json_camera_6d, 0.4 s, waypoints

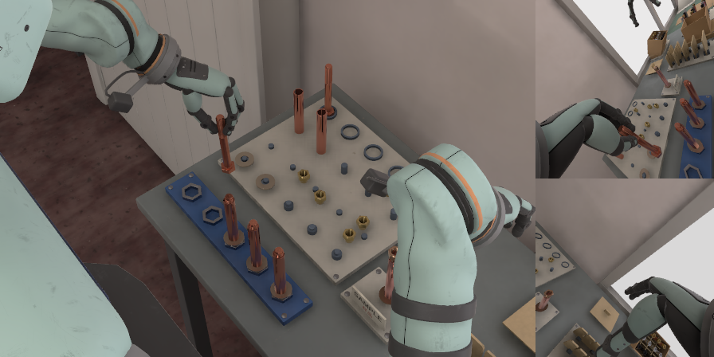R 221 72 867, 4 63 78, 80 -49 36, 81, tips 13 -10 103, 18 89 104, 3 90 105. L -64 -71 1115, 17 66 73, -98 16 9, 3, tips 13 -31 104, 20 -47 105, 5 -46 105. Base. Camera 998, -4 -63 -78
{"right": {"position": [0.221, 0.072, 0.867], "rotation": [-0.604, -0.602, 0.522, 0.796, -0.491, 0.355], "gripper": 0.081, "thumb": [0.013, -0.010, 0.103], "index": [0.018, 0.089, 0.104], "middle": [0.003, 0.090, 0.105]}, "left": {"position": [-0.064, -0.071, 1.115], "rotation": [0.058, 0.735, -0.676, -0.983, 0.161, 0.090], "gripper": 0.003, "thumb": [0.013, -0.031, 0.104], "index": [0.020, -0.047, 0.105], "middle": [0.005, -0.046, 0.105]}, "base": [0.000, 0.000, 0.000]}

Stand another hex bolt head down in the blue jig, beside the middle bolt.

{"right": {"position": [0.221, 0.072, 0.867], "rotation": [-0.604, -0.602, 0.522, 0.796, -0.491, 0.354], "gripper": 0.081, "thumb": [0.013, -0.010, 0.103], "index": [0.018, 0.089, 0.104], "middle": [0.003, 0.090, 0.105]}, "left": {"position": [-0.087, -0.016, 1.152], "rotation": [0.032, 0.731, -0.682, -0.985, 0.138, 0.102], "gripper": 0.000, "thumb": [0.014, -0.040, 0.101], "index": [0.019, -0.043, 0.103], "middle": [0.005, -0.042, 0.103]}, "base": [0.000, 0.000, 0.000]}
